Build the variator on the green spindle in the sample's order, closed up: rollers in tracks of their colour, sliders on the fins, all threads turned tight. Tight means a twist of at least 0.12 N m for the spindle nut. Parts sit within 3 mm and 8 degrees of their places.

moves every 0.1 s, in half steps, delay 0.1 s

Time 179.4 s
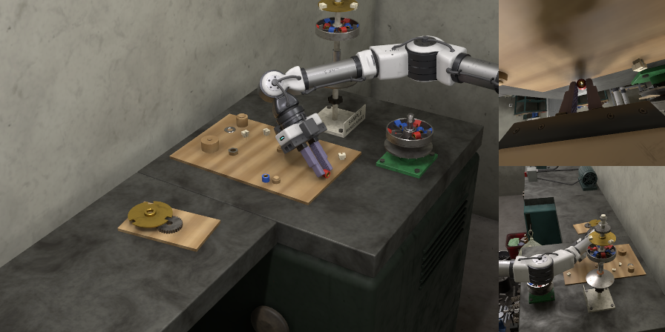C532 R532744633549571449572500570017e592692674

R500506500
R500500500
hold
hold
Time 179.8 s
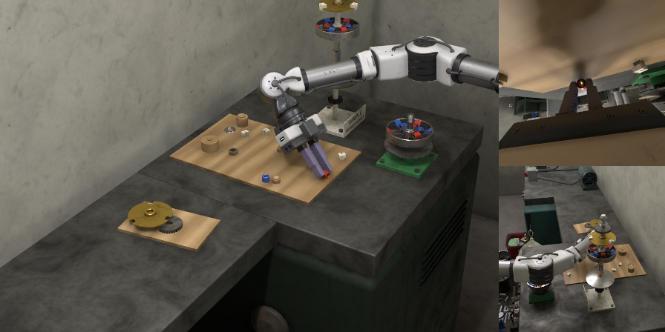C532 R532744633549571449572500570017e592692674

hold
hold
hold
R500500500500500500510
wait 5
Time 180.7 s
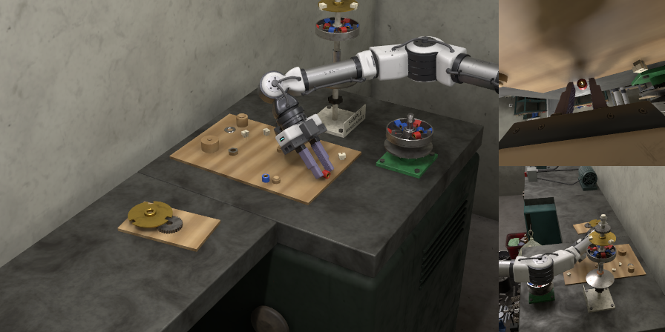C532 R532744633549571449572500570027e592692674

R500498500
R500486500499494505500
R500474500497486515500
R500474500496474528500
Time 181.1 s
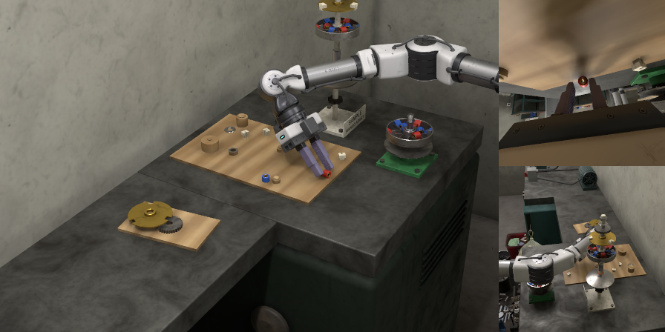C532 R532742633548572450569503572027e593691674

R499482498496462540500
R499490498496456544500
R497494499498454543500
R498498501500452539500
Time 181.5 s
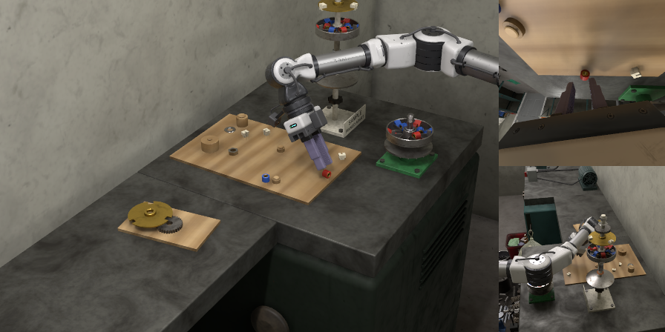C532 R532739632538584461542522588027e596687678

R497498499502450538500
R497498499504448537500
R498498501505446536500
R497500499508446533500
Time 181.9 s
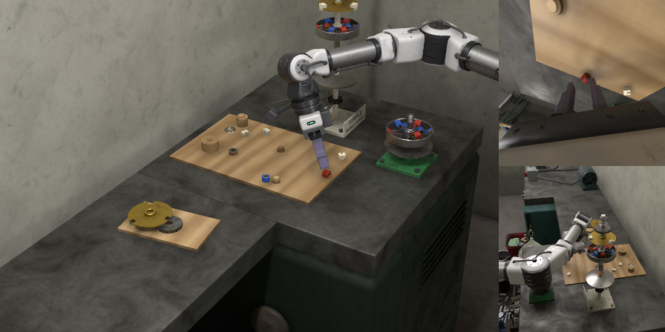C532 R531738632525594475498527596027e600685681

R497500499510446529500
R497500499512444528500
R498500501514444527500
R498500501513448522500
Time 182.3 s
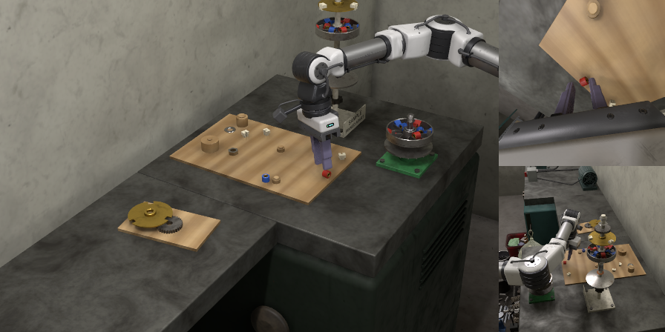C532 R531738632510599490454514588027e603682683

R497500499515454517500
R497500499511470510500
hold
hold
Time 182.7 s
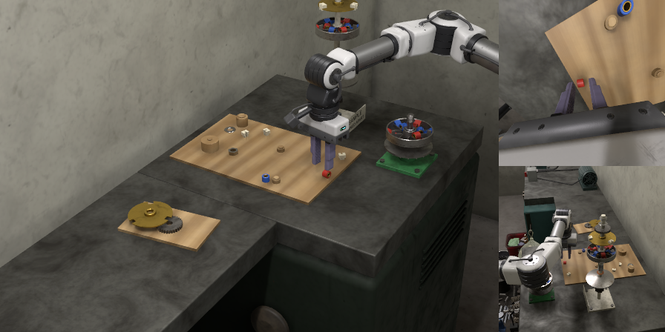C532 R530738632501600500431501572027e604680684

R506512499
R511524496499500503500
R508526498
R503522501
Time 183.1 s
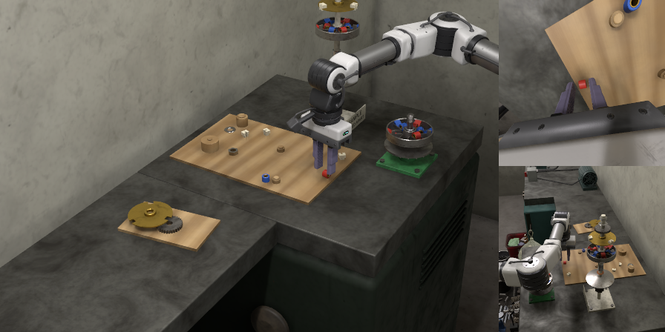C532 R531741632500600500430500571027e605681685

R500514500
hold
hold
R500500500500500500497
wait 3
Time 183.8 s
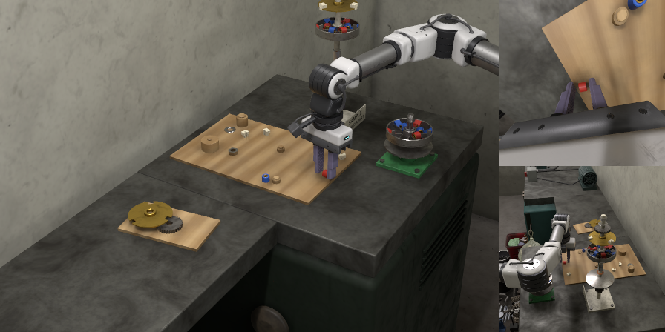C532 R532744632499600500430500571027e606683685

R500500500500500500497
hold
R500500500500500500497
hold
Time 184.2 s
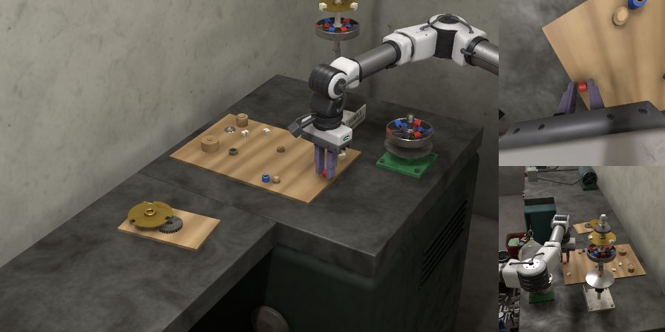C532 R532744632499600500430500571021e606683685

R500500500500500500497
hold
R500500500500500500497
hold
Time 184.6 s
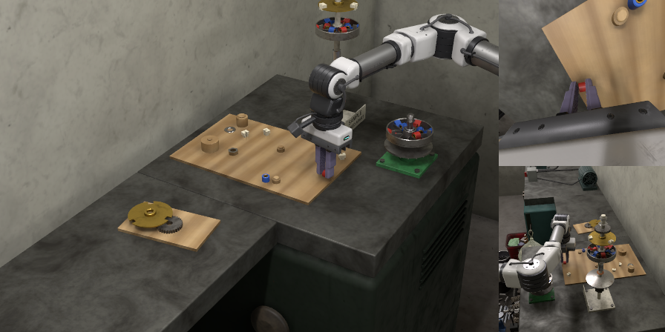C532 R532744632499600500430500571015e606683685

R500500500500500500497
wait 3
R510476506500506500500
R523454512500514500500
R547444521500526500500
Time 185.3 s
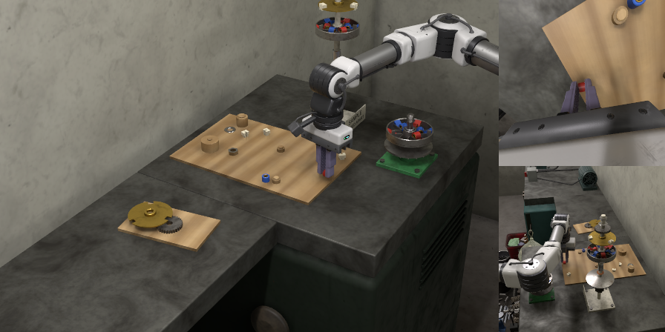C532 R532742632499600500431500573013e606682685

R568446529501538497500
R579448535499544498500
R581450538500546500500
R583452539502546499500
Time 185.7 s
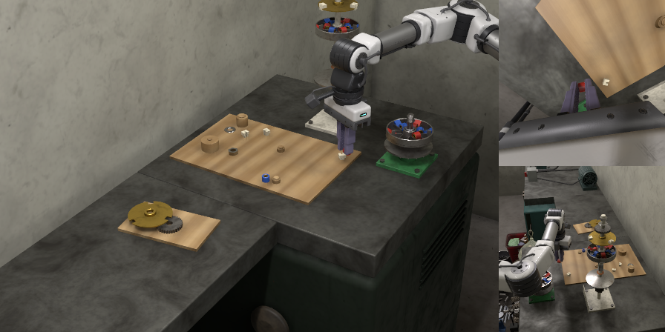C532 R546730638500600500452500588013e619675691

R583454539499546498500e588478523
R582462537499546498500
R577476536499544498500
R561494529501534497500
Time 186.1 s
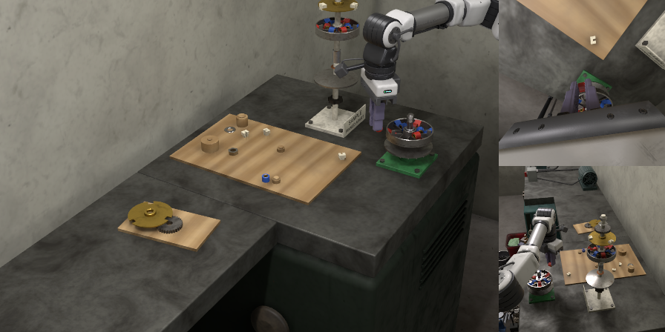C532 R563721647500600500485500599013e639669697

R540510521501524497500
R519510509
hold
R500500500500500500500
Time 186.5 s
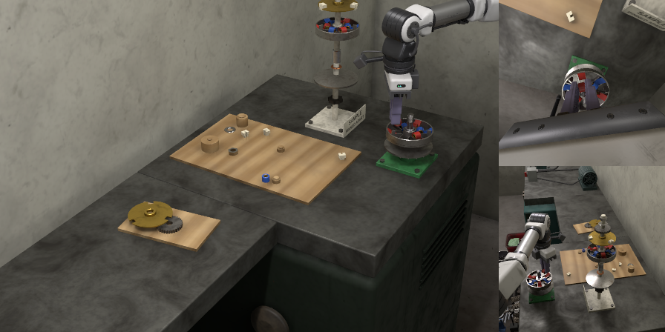C532 R573721651501600500504500600013e650668698

hold
R500502500
R500506500
R501508502500498500500
R503510501500496500500
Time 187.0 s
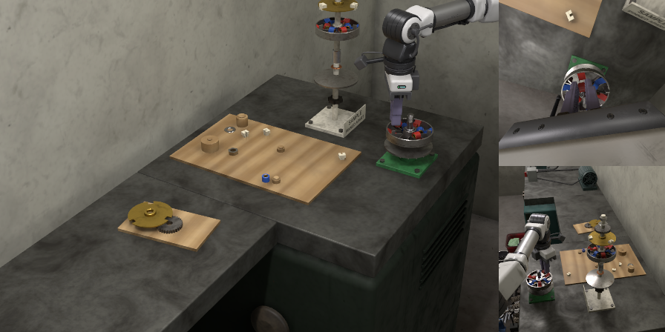C532 R573721651501600500504500600013e650669698

R503512501501496502500
R501512502
R501510502
R500508500
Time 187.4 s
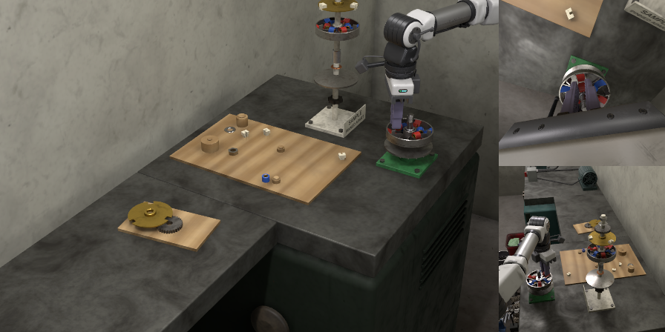C532 R573724651500600500501500600013e651670698

R500508500
R500508500
R500506500
R500500500
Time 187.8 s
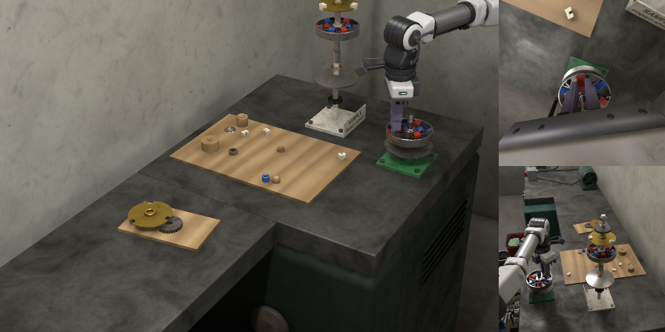C532 R573725651500600500501500600013e651671698

hold
R500500500
hold
hold
